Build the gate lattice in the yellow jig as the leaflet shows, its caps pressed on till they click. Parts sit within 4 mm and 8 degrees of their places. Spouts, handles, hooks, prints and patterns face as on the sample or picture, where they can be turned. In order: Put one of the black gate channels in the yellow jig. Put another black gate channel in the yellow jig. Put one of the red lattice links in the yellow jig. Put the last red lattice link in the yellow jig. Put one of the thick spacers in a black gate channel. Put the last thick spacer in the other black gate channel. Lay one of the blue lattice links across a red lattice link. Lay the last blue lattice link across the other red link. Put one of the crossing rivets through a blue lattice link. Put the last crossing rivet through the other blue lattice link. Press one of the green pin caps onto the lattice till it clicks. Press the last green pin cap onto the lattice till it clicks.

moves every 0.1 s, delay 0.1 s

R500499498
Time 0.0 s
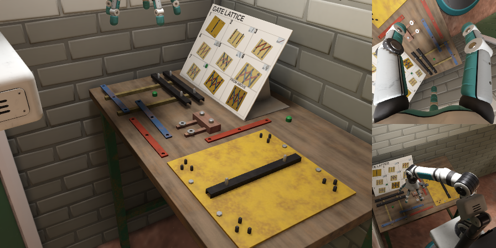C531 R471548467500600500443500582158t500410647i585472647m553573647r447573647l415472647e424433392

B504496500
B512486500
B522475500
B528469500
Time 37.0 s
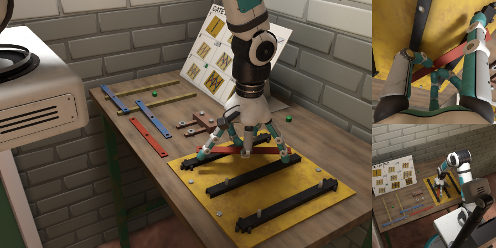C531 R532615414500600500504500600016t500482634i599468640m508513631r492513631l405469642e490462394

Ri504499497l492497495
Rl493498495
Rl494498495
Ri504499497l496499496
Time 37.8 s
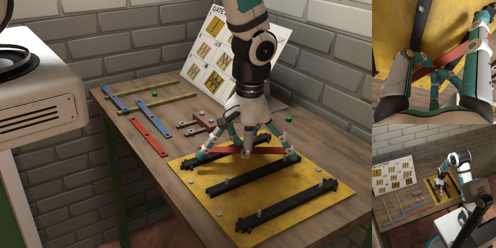C531 R532615414500600500504500600016t500482634i602467639m508513631r492513631l393465633e490462395

R500506503493501502500
R499508500
R500508498
R500508498
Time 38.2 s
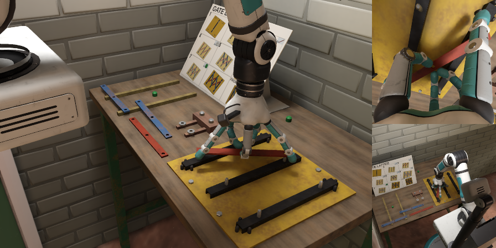C531 R532618415497600491506509599016t500482634i602467638m508513631r492513631l393465633e491466398

R500506499
R500505500
hold
R499500499
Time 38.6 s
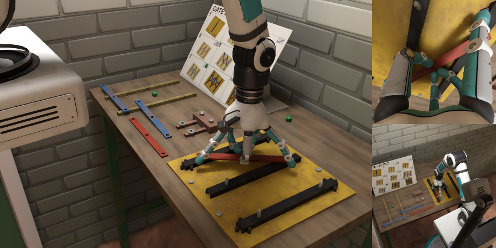C531 R532622415497600491505509599016t500482634i602467638m508513632r492513631l393465633e493468399

hold
hold
R499500499t500507494m500495497r501495497l498499498
Rt500500499i501500500m500499500r501500500l500501500
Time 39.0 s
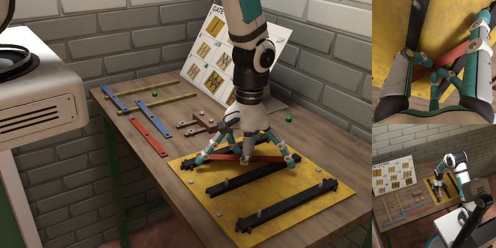C531 R532622415497600491505509599016t500482634i602467638m508513632r492513631l393465633e493468399

Rt500499500m500501500r500501500l501500500
R500500499m501501500r499501500l501500501
Rt500498501m501501500
Rm501502500r498502500
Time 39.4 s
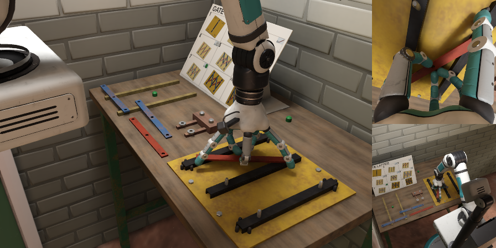C531 R532622415497600491505509599018t500481634i603467638m508513632r492513631l393465633e493468399

Rt500494500m503504500r497504500
Ri505498496m504505500r496505500l497499498
Rt500497499i507497494m504504501r496504501l496499497
Rt500501499i508497493m502501501r498501501l496499497
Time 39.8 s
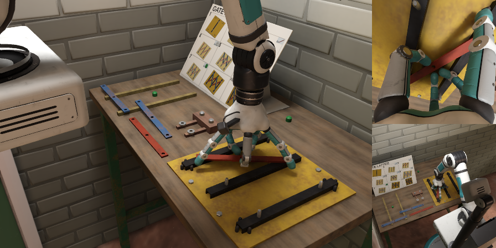C531 R532622415497600491506509599028t500476634i606466635m512518632r488518631l391464632e493468399

R499492499t500501499i506498495m501501501r499501501
R499483499i504499496
R492476503500502499500l498499499
R482472508500506499500m501500500r499500500
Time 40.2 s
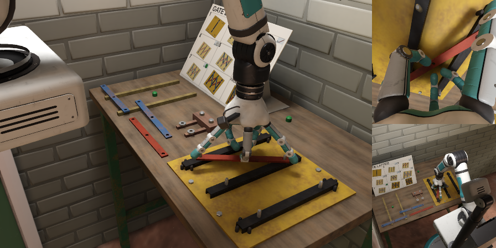C531 R531616416498600491507509599029t500477633i611464631m513518633r487518632l388464630e489464398

R472477513500511499500i502499498
R467486517501515499500i502499498
R464494518501517499500
R463497518502518499500i504499496
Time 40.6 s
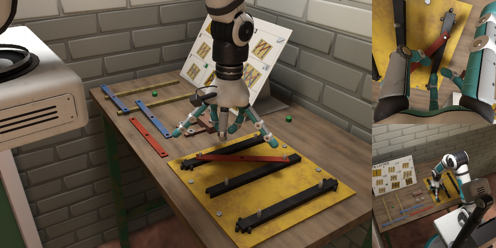C531 R519609422498600492524508597029t500477633i609465632m514518633r487518632l387463629e482457399

R462499518502518499500i504499496
R463499518502518498500
R463499518501518499500i502499498
R463499518502518499500
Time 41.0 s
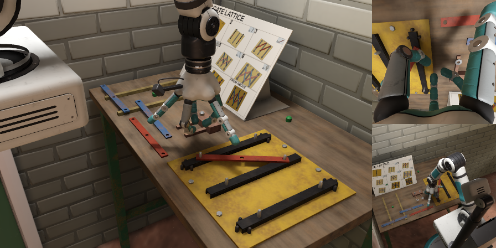C531 R503609430499600495549505587029t500477633i609465632m514518633r486518632l387463629e474454405

R463500518502518499500
R463500518502518500500i504499496
R463501518502518500500
R463503517502518500500
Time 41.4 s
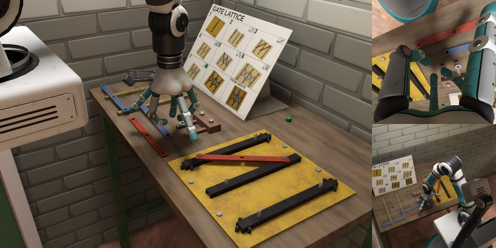C531 R487609439500600497571502570029t500477633i609465632m514518633r486518632l387463629e465452410

R466510516502517500500i502499498
R470518514502516500500
R479523509501510500500
R490524504501504500500i504499496
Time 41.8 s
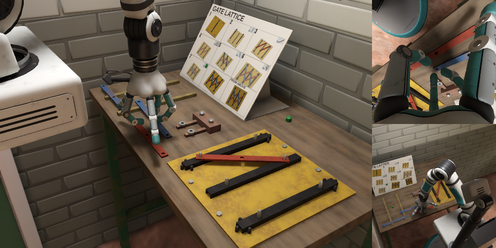C531 R472617446500600499586500550029t500477633i609464632m514518633r486518632l387463629e458456421

R498517501
R500506499
Ri503499497
hold
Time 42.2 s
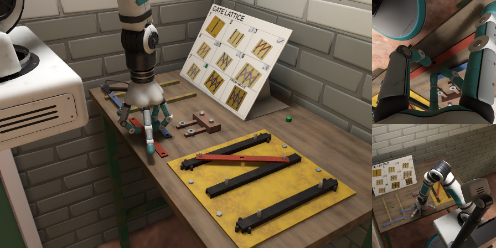C531 R472621446500600500587500549029t500477633i610465632m514518633r486518632l387463629e459460424

R500500499
R500505499
R500512498500499500500
R500513498
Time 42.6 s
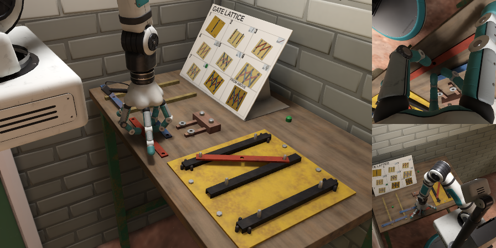C531 R472623446500600500587500550029t500477633i610465632m514518633r486518632l387463629e460461424

R500510499
R499505499501500500500
hold
hold
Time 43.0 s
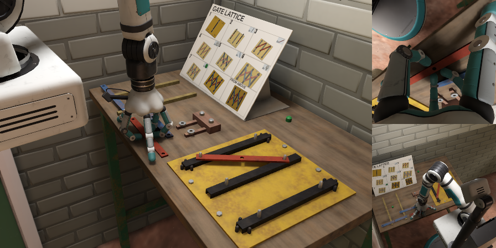C531 R471627446500600500586500550029t500477632i610465632m513518632r486518632l387463629e461465427

Rt500501500m499500500r501500500
Rt500504500m497497500r503497500
Rt500505500
Rm497496500r503496500
Rt500504500m501501500r503496500
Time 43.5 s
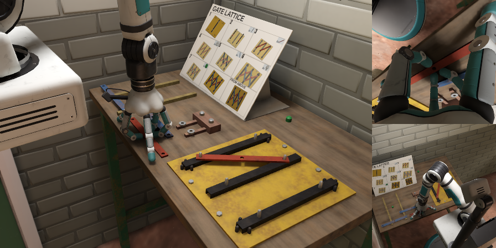C531 R471627446500600500586500550022t500482632i610465632m511515632r489516632l387463629e461465427

Rt500504500r503496500
Rt500502500r499500500
R500500499t500503497i502499498m497496498r501497497l501501501
Rt500507494i499500501m494492495r504493494l504501503
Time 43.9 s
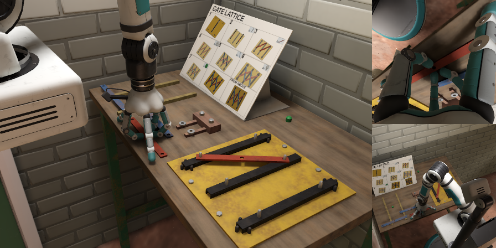C531 R471627446500600500586500550021t500483633i610464632m512517632r490515633l387463629e461464427

Rt500510492i496501503m492489493r506490492l507502506
Ri494502505l506502505
R500495499i493502506l506502505
R500489498m497491494l506502505
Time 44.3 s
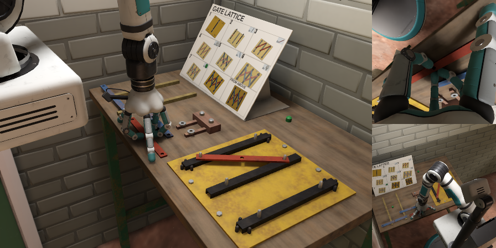C531 R471626446500600500586500550017t500484632i606465635m507514631r492514632l393465634e461464427

R501478497t500511491i494502505m498491494r503490493l506502505
R504468496l506502504
R514464489500496500500r502490494l506502504
R526468479500491500500
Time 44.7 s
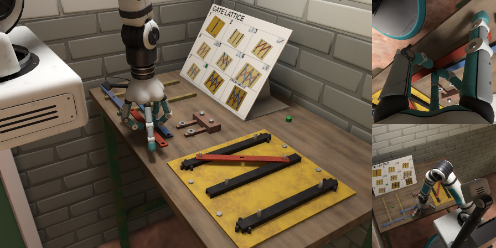C531 R474615444500600500585500552016t500484632i600467640m507514631r492514632l401468640e459454418

R535479472500488500500m499490494r502489494l505502503
R540490470500485500500
R541496468500484500500
R541498468499483500500i499500500r501489493l503501502
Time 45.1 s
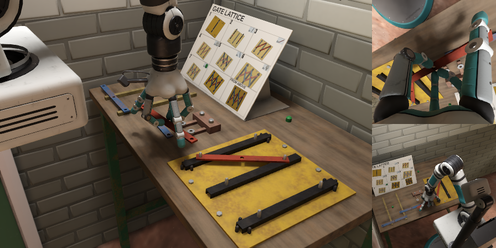C531 R489609434500600501574500567016t500483632i600467640m507514631r493514632l405469643e465450409

R541499468499483499500
R542500468500483499500i499500501m500490494r500489493l502501501
R542500467500484499500i496502502l501500500
R542500467500484499500
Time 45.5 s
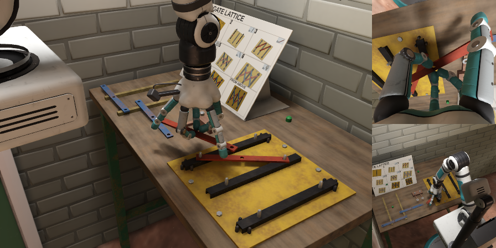C531 R507609420500600501555500583016t500483633i599467640m507514631r492514632l408470644e475451399

R542500468499483500500i497501502m501490495r499489494l501500500
R542499468499483500500t500512490i496501502l502501501
R542499468500484499500
R541500468500484499500i498501501m502490495r499488494l502501501
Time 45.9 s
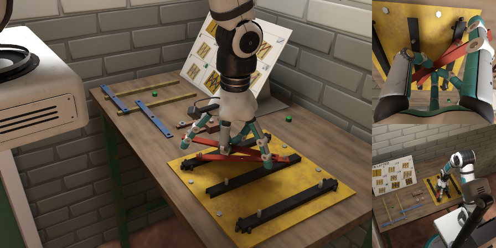C531 R525609406499600500533500594016t500483633i594469643m507514631r492514632l409470644e484454390

R540502469500483499500i498501501r498488494
R539505470499484499500
R529511477499488500500
R517516487500493500500
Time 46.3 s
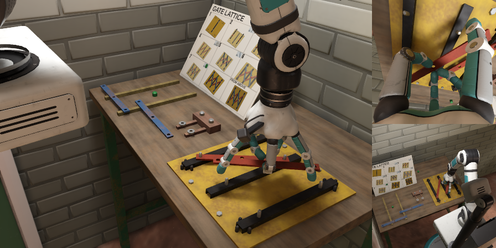C531 R543612393499600500508500600016t500483633i592470644m508513631r492513632l410471645e494461380

R507512494500497499500
hold
hold
Ri498500500m503490495r497489495
